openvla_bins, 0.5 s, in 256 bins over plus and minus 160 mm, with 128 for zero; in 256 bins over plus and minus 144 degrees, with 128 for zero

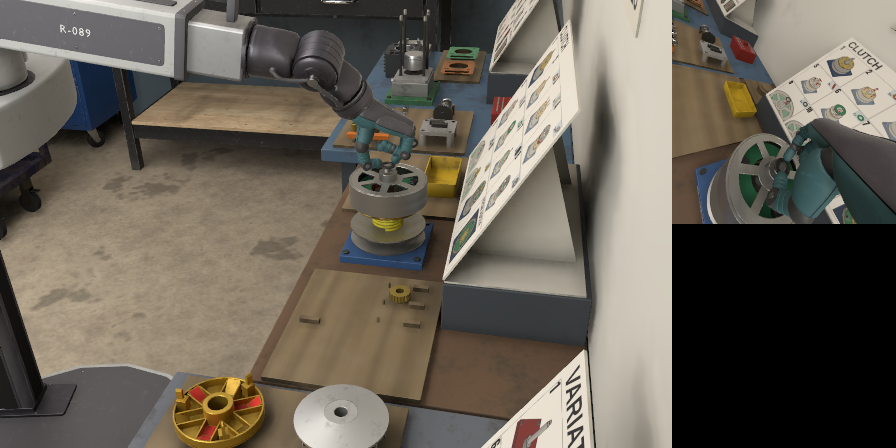R 85 -91 1177, 5 87 50, 94 -21 27, 2, tips 18 31 104, 19 63 105, 7 33 70, -8 29 65, -16 31 57. Base. Camera 660, -4 -87 -50

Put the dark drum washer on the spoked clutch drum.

128 130 128 128 128 128 0 128 128 128 128 128 128 128 128 128 128 128 128 128 128 128 128 128 128
